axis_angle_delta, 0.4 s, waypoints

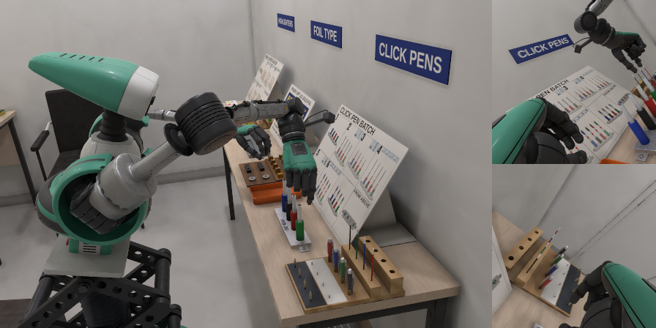R 554 -151 955, -1 -6 -100, -3 -100 6, 17, tips 15 24 124, 15 68 126, 6 44 73, -10 41 65, -21 40 59. L 502 196 939, 44 -52 -74, -56 48 -67, 8, tips 15 -35 125, 21 -58 125, 4 -59 126, -12 -59 122, -28 -61 110. Base. Camera 301 -1034 1446, 11 91 -40, 98 -16 -8

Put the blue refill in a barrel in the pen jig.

right position: 7.0 -14.0 -0.1; rotation: -0.81 -0.03 0.59 3.1; gripper: 1.8; thumb: 0.0 0.0 0.0; index: -0.1 0.3 -0.1; middle: 0.0 0.0 0.0; ring: 0.0 -0.1 0.1; little: 0.0 -0.1 0.0
left position: 0.0 -0.1 0.0; gripper: 0.9; thumb: 0.0 0.0 0.0; index: 0.0 0.1 0.1; middle: 0.0 0.0 0.0; ring: 0.0 0.0 0.0; little: 0.0 0.0 0.0
base: 0.0 0.0 0.0
